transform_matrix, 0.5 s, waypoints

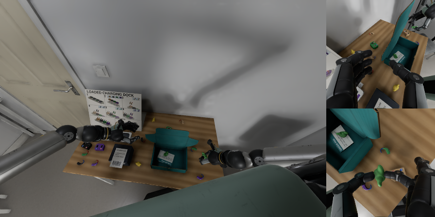R 304 -317 913, 42 19 -89, 38 -93 -1, 19, tips 0 -22 128, 23 83 142, 0 15 131, -23 90 139. L 484 54 1030, 13 -81 -57, -99 -15 -2, 40, tips 0 30 145, 23 -28 146, 0 -28 147, -23 -28 147. Base. Head -14 50. Camera 128 -19 1648, 62 -15 -77, -24 -97 0
right matrix: 0.823 0.378 0.424 0.304 0.329 -0.925 0.188 -0.317 0.463 -0.015 -0.886 0.913; gripper: 0.019; thumb: 0.000 -0.022 0.128; index: 0.023 0.083 0.142; middle: 0.000 0.015 0.131; ring: -0.023 0.090 0.139
left matrix: 0.072 -0.989 0.129 0.484 -0.570 -0.147 -0.808 0.054 0.818 -0.015 -0.574 1.030; gripper: 0.040; thumb: 0.000 0.030 0.145; index: 0.023 -0.028 0.146; middle: 0.000 -0.028 0.147; ring: -0.023 -0.028 0.147
base: 0.000 0.000 0.000
head: -0.240 0.879

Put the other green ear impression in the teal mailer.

right matrix: 0.934 0.000 0.358 0.320 0.010 -1.000 -0.026 -0.148 0.358 0.028 -0.933 0.915; gripper: 0.004; thumb: 0.000 -0.018 0.127; middle: 0.000 0.009 0.128; ring: -0.023 0.091 0.139
left matrix: 0.083 -0.988 0.132 0.486 -0.567 -0.156 -0.809 0.054 0.820 -0.008 -0.573 1.030; gripper: 0.041; index: 0.023 -0.029 0.147; ring: -0.023 -0.028 0.146
